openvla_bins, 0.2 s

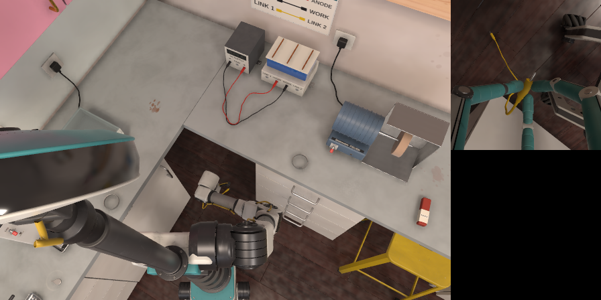R -53 250 1847, 8 38 92, -30 89 -34, 11, tips 0 -10 200, 10 9 200, -10 9 200. Base. Camera 2282, -8 -38 -92

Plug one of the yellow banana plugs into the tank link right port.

127 123 116 128 128 128 0 128 128 128 128 128 128 128 128 128 128 128 128
